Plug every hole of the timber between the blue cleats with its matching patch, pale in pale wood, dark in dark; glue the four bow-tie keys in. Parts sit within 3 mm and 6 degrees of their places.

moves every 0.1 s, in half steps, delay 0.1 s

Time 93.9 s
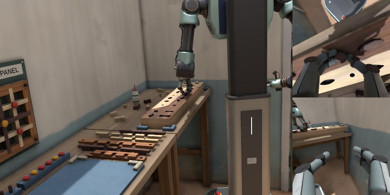C514 R675619734428521566568500574058t500462646i512537647m488537647e712556635 L555619733501600501424502435023t500520646i512481647m488480647e547567653

L501488502t500504500i500497500m500497500
L505476505t500504500i500496500m500497500
L519478517
L531488529
L525504522
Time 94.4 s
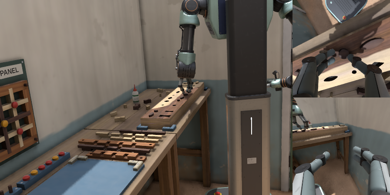C514 R675619735428521566568500574058t500462646i512537647m488537647e712556635 L557615735502600502424503435031t500525646i512476647m488477647e549568655

L510512508
L499512498
hold
Lt500502501
hold
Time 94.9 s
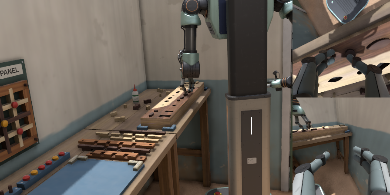C514 R675619734428521566568500574058t500462646i512537647m488537647e712556635 L559616737501600501424502435030t500523644i512476647m488476647e555569658

Lt500503502
L494500500t500504502
L481494499499496498500t500504502
L452488501499490498500t500504501
L424484502500484500500t500499500i500502499m500502499
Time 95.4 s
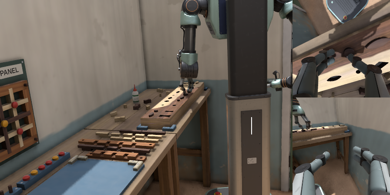C514 R675619735428521566568500574058t500462646i512537647m488537647e712556635 L557615737502600501426502433033t500526646i512476647m488476647e553569659

L397486502500480500500t500497499
L382494501500476500500m500501500
L372498502500474500500i500501500
L370500503500472500500
L371498505500472500500
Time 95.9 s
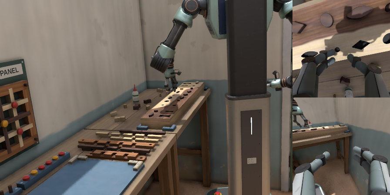C514 R675619735428521566568500574058t500462646i512537647m488537647e712556635 L529614738501600501440501420029t500524645i512477646m488477647e516556660

L370498503500472500500
L370498503500472500500
L370502503500472500500
L369506505500472500500
L371512505501472502500
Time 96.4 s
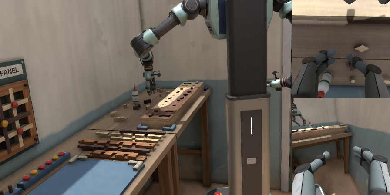C514 R675619735428521566568500574058t500462646i512537647m488537647e712556635 L495614740501600500462501407029t500524645i512478646m488477647e492531664

L372516504501474502500
L374518502501474502500
L376516503501474502500
L390516501499476502500
L418512502499482502500
